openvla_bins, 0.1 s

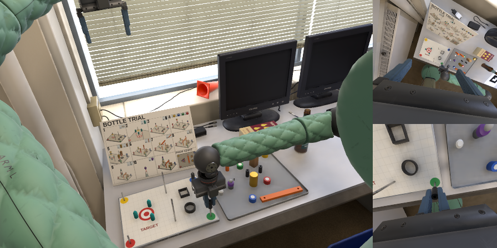R 86 289 945, 9 84 54, 94 -26 23, 15. L -236 -271 782, 10 84 54, 88 -32 34, 110. Base. Camera 1585, -10 -84 -54

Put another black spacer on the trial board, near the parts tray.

128 129 129 128 128 128 16 128 128 128 128 128 128 255 128 128 128
